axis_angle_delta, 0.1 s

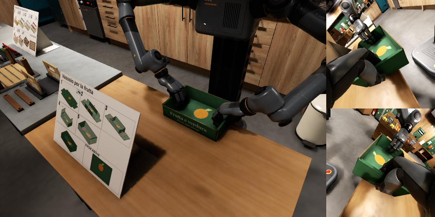R 447 -49 34, 0 6 -100, 12 99 6, 19, tips 17 31 122, 25 65 125, 6 67 125, -14 67 121. L 468 203 33, -1 -6 -100, 2 100 -6, 20, tips 17 -33 122, 25 -68 125, 6 -70 124, -15 -70 121. Base. Camera 1073 359 642, -59 -47 -66, -57 82 -7

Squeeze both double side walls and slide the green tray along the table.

right position: 0.0 -0.5 -0.1; rotation: 0.97 -0.22 -0.11 1.9; gripper: 0.3; thumb: 0.1 0.9 -0.2; index: -0.1 -1.5 -0.5; middle: 0.0 -0.6 -0.2; ring: 0.0 -0.5 -0.2
left position: 0.1 0.6 -0.1; rotation: -0.96 -0.23 0.18 1.6; gripper: 0.4; thumb: 0.1 -0.7 -0.1; index: -0.1 1.3 -0.3; middle: 0.0 0.5 -0.1; ring: 0.0 0.4 -0.1
base: 0.0 0.0 0.0
